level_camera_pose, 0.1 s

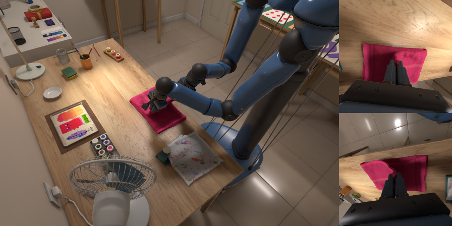R 88 790 784, -36 92 16, 50 34 -80, 9. L -43 789 693, -23 94 25, -55 -34 76, 9. Base. Camera 1656, 4 76 64, 100 -5 0
R522698446464592516550534420009 L489697423477594525445466576009 B500500500

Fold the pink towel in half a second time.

R522698446464592516550533420007 L489697424477594525445466576007 B500499500
